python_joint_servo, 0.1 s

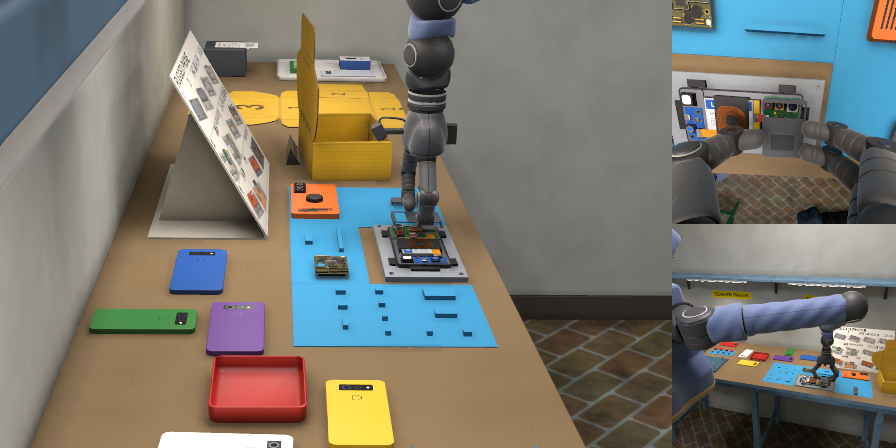R joints 103 53 -128 97 -62 4 -154, 747 -469 42, 0 0 -100, 27 -96 0, 40, tips 0 -33 159, 15 29 160, -15 30 160. Torso joints 744. Base. Camera 514 1229 622, 20 -92 -33, -97 -22 3
arm.servo_j([1.796, 0.933, -2.240, 1.691, -1.075, 0.068, -2.680])
arm.gripper.move(0.040)
arm.move_thumb(0.000, -0.033, 0.159)
arm.move_index(0.015, 0.029, 0.160)
arm.move_middle(-0.015, 0.030, 0.160)
torso.move(0.744)
base.move(0.000, 0.000, 0.000)

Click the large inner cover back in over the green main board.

arm.servo_j([1.783, 0.927, -2.237, 1.687, -1.065, 0.067, -2.675])
arm.gripper.move(0.025)
arm.move_thumb(0.000, -0.030, 0.158)
arm.move_index(0.015, 0.027, 0.160)
arm.move_middle(-0.015, 0.028, 0.160)
